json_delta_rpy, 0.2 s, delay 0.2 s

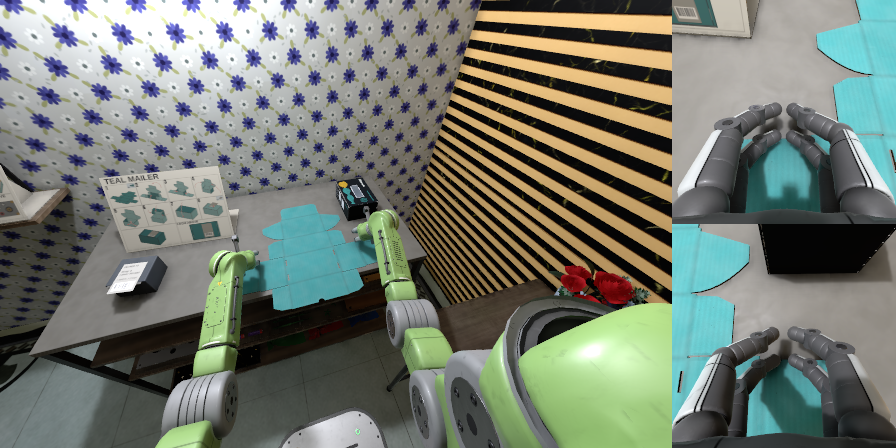R 703 -310 829, 58 0 -82, 1 -100 1, 8, tips 18 -12 147, 18 12 147, -18 12 147, -18 -12 147. L 704 159 828, 67 -1 -74, -1 -100 0, 4, tips 18 10 147, 18 -10 146, -18 -10 147, -18 10 147. Base. Camera 112 -23 1528, 69 -20 -70, -28 -96 0

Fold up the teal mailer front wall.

{"right": {"position": {"x": -32.6, "y": 18.7, "z": 13.4}, "rotation": {"roll": -6.8, "pitch": -0.2, "yaw": 8.6}, "grip": 0.22, "middle": {"middle_x": 0.0, "middle_y": -1.0, "middle_z": -0.5}, "ring": {"ring_x": 0.0, "ring_y": 1.5, "ring_z": -0.8}}, "left": {"position": {"x": 0.3, "y": -13.2, "z": 10.7}, "rotation": {"roll": 1.6, "pitch": -1.3, "yaw": -9.9}, "grip": 0.00, "thumb": {"thumb_x": 0.0, "thumb_y": -8.1, "thumb_z": -4.8}, "index": {"index_x": 0.0, "index_y": 11.6, "index_z": -5.8}, "middle": {"middle_x": 0.0, "middle_y": 11.4, "middle_z": -6.9}, "ring": {"ring_x": 0.0, "ring_y": -11.2, "ring_z": -7.0}}}
